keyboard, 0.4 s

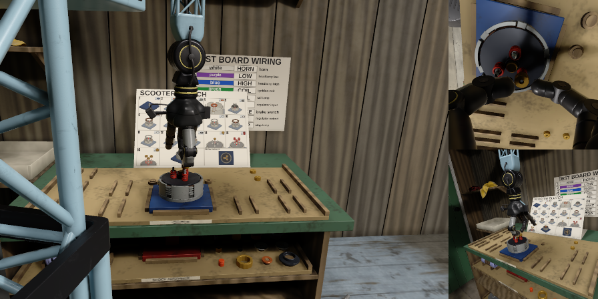R -95 288 857, 0 100 0, -27 0 96, 20, tips 0 -23 158, 30 125 157, 0 21 160, -30 125 157. Camera 405, 1 28 96, 100 -4 0

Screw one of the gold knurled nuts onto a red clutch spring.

> a1 s1 q50
